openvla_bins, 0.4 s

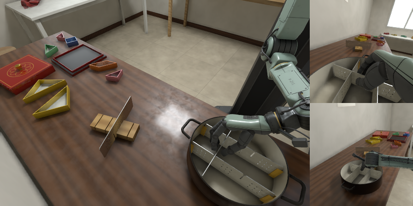R 224 155 551, -37 81 45, -78 -53 32, 15, tips 19 39 149, 27 73 150, 5 73 150, -16 73 146. Base. Camera 596, -3 -67 -75

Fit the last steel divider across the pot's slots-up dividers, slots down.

109 91 95 127 126 126 32 128 128 128 128 128 128 128 128 128 128 128 128 128 128 128
